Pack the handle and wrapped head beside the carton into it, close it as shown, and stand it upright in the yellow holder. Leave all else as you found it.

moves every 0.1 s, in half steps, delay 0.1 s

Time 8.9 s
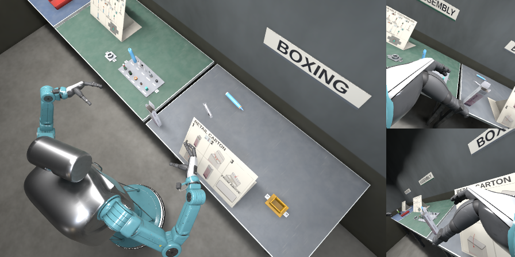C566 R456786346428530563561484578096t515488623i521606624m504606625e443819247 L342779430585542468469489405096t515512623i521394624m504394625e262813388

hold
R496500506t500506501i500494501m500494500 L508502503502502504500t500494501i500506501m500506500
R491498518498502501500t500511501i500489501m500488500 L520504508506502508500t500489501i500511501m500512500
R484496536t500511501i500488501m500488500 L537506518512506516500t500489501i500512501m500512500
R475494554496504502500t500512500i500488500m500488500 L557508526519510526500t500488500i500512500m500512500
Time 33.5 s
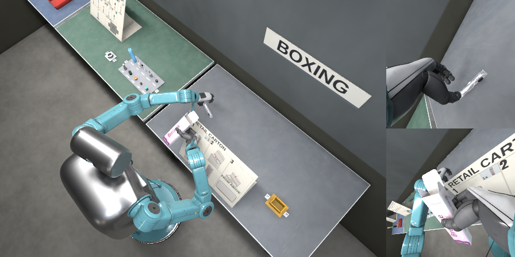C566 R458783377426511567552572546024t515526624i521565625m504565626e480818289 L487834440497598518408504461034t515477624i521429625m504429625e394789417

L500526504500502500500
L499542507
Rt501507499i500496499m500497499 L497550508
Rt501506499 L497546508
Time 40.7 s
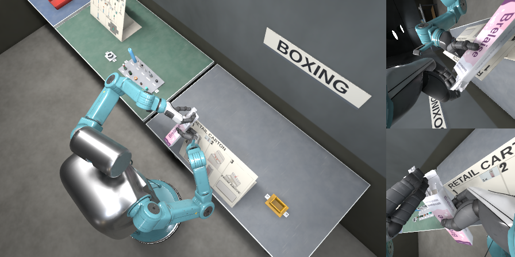C566 R459783377426513566553571546024t515526625i521565625m504566625e481817289 L472762388569556546450491586023t514475625i521437625m504438625e380760431

Lt498512500i500497500m500494502
Rm501496499 Lt498512500m500494502
Rt501508498i500494498 Lt498512499i501497500m500494502
Lt498512499i501497500m500494502
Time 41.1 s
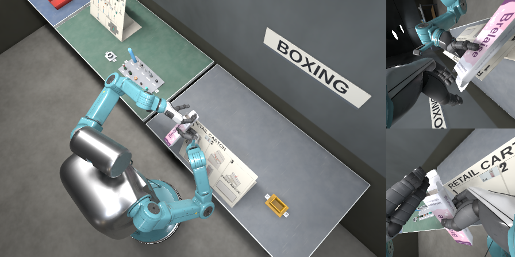C566 R459783377426513566553571546024t515527624i521565625m504566626e481817289 L472762388569556546450491586045t512492626i520434625m504431627e380760431

Lt498511498m500494501
Rt501509498 Lt498509498i500497500m500494501
Rt501510498 Lt498508498i500497500m500494501
Rt501511498i499494499 Li500497500m500494501
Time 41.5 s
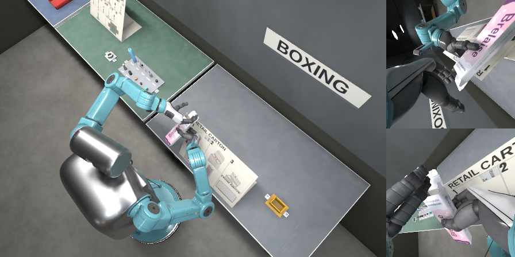C566 R459783377426513566553571546023t515527624i521565625m504565626e481817289 L472762388569556546450491586063t510504624i521430625m504423629e380760431

Li500496500m500494501
Rt501510498 L500498500t500503499m500494500
L496492497t500503499m500495500
R498504501501498497500t501507499i500495499 L488484493497498499500m500495500
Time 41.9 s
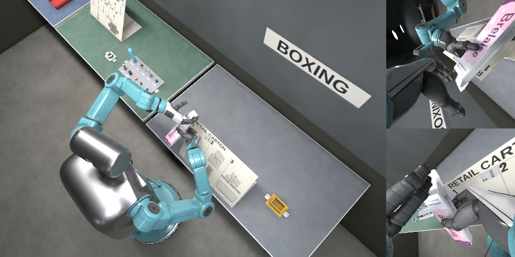C566 R459783377426513566553571546023t515527624i521565625m504566626e481817289 L472762388569556546450491586073t509509623i521426625m504416630e380759431

R484516503506496490500t500506499i500496499m500497499 L467484491488496503500t500502500m500495500e482488509
R468532506512492483500t500505499 L446494494477496507500m500495500e465496514
R447552514522488472500t500504499i500497499m500498499 L427522499463494511500t500502500m500496500
R433570523530484461500i500498499 L416550505451492514500t499505498m500496499
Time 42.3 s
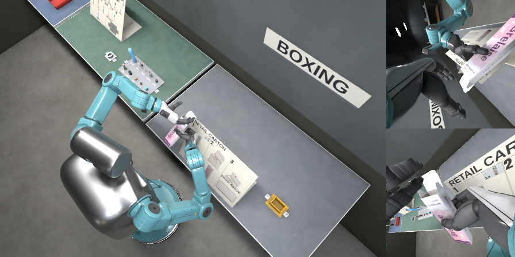C566 R454788378424516563557563553024t515526625i521565625m504565626e476822286 L463761386566563541448500585079t509512622i521426625m504410630e373760434

R427578528535482457500t501504499 L411568513445490515500t499506498m500496499
R429580532534480455500t501505499 L414576519443488516500t499506498m500496499
R437580539532482456500t501507498i500496499m500497499 L423586523443490516500m500496499
R449576546532484460500t501509498i500495499m500496499 L435592526448490516500m500496499
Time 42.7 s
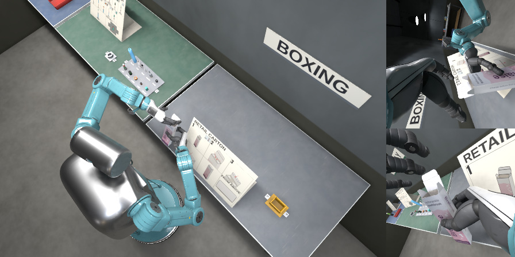C566 R439805384422526557563527573024t515526625i521565625m504566626e464831279 L445776388556581516440526575088t508518620i521426625m504405629e349775437

R464566546527486467500t501510498 L453590522458492513500m500496499
R478556537517490476500t501511498i500494499 L470582516471494509500m500495499
R491540522509496487500 L485566510485498505500t500499500m500495499
R498524510t501509498 L494546505495500503500m500495499
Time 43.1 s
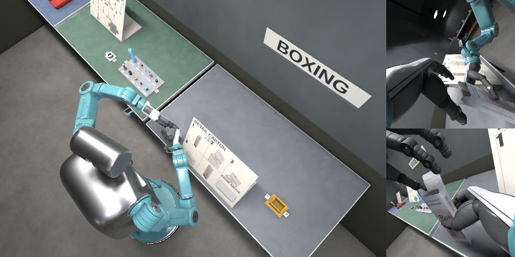C566 R432819393424534555559501581023t515527624i521565625m504566626e461832279 L435794392549587495433541563091t507519619i521426625m504400628e332783434

R501512502500500500500t501508498i499495498 L498528501t500499501m500496499
R500506500t501506499i499496499m500497499 L500514500t500498501m500496499
Rt501505499i500497499 L500506500m500496499
Lt500501500m500496499
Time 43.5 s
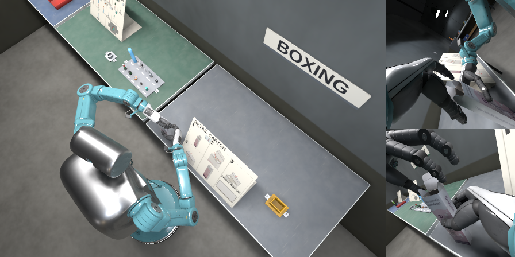C566 R432821393424534555559500581024t516527625i521565625m504566626e461832279 L435800392548587494433541562092t507517620i521426625m504395627e331784433

Rt500505499i500497499 Lm500496499
R502502499
L496500502
L485500511501500502500
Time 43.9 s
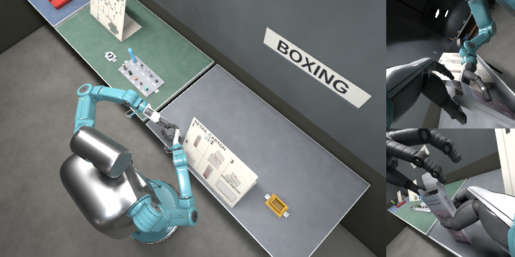C566 R432821393424534555559500581024t516527625i521566625m504566626e461832279 L435800392548588494433541562096t507519620i521426625m504390626e331784433

Rt500506499 L472502520503500505500
Ri500496499 L470506521
L477510517i500501500
L485516511
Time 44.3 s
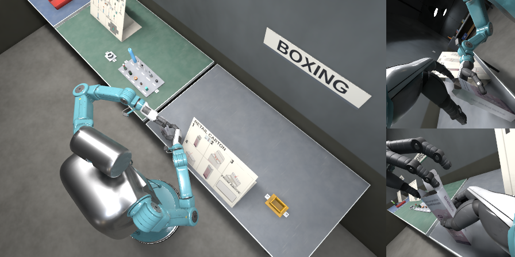C566 R432821393424534555559500581024t516526625i522566625m504565626e461832279 L429801396546589495432539563096t507519620i521425625m504390625e324781432

L492518506i501502500
L495516504
L497512504i500501500
Li500499500
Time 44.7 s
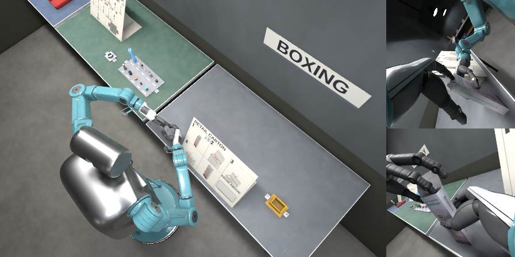C566 R432821393424534555559500581024t516526625i522565625m504565626e461832279 L428804397546589495432539563095t507519620i522427626m504390625e322781431

L500498500
L495478503i500499500
L486462509
L474460519
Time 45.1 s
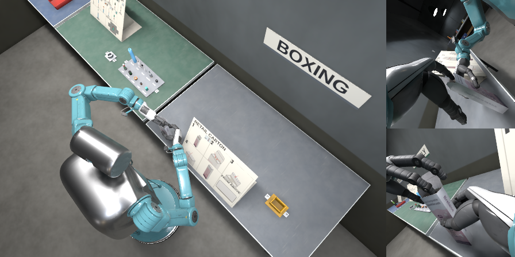C566 R432821393424534555559500581024t516526625i522565625m504565626e461832279 L427803397546589495432539563096t507519620i521426626m504390625e321781431

L464466526
L462484527
L467502524
L479518517
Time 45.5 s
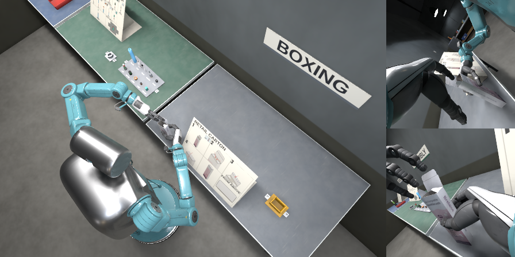C566 R432821393424534555559500581024t516526625i522565625m504565626e461832279 L419796403546589495432539563096t507519620i521426626m504390625e312773428

L493524508
L512516492
L526508481
L528506480e531516514
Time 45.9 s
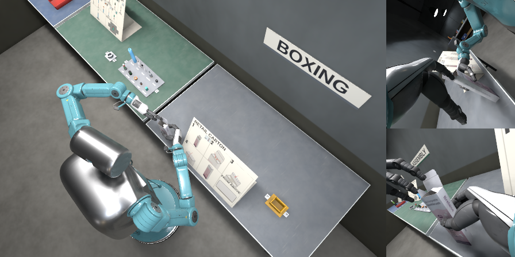C566 R432821393424534555559500581024t516526625i522565625m504565626e461832279 L419800403546589495432539563096t507519620i521426626m504390625e313775429

Rt499507498 L524510484
L515516489
L508518494
Rt499508498i499496499m500497499 L504516498
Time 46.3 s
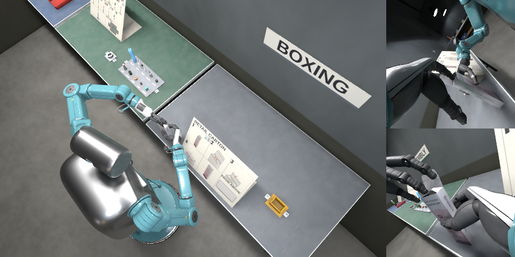C566 R432821393424534555559500581024t516526624i522565625m504565626e461832279 L424802400546589495432538563096t507519620i521426625m504390625e317778430

Rt499509498i499495499m500496499 L502512499
Rt499510498i499494499
L500498500
L500476500
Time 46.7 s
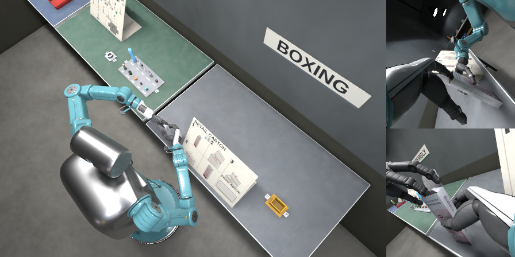C566 R432821393424534555559500581023t515527624i521565625m504565626e461832279 L424804400546589495432539563096t507519620i521426625m504390625e317778430

Rt500509498i500495499 L501450502
Rt499507499i500496499 L506438508
Rt499506499i500497499m500497499 L515440517
L525462530
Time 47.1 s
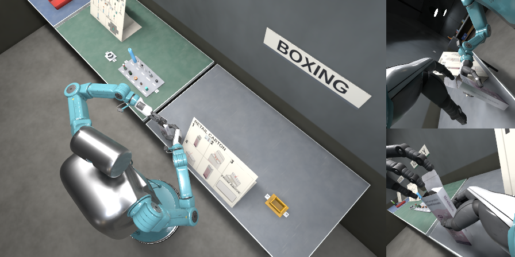C566 R432821393424534555559500581024t515526625i521565625m504565626e461832279 L425794401546589495432538563096t507519620i521426625m504390625e320776432

Rt499505499i500498500m500498499 L530490539
Rt499504499i500499500 L521512530
L508524512502498499500
Rm500498499 L490524489
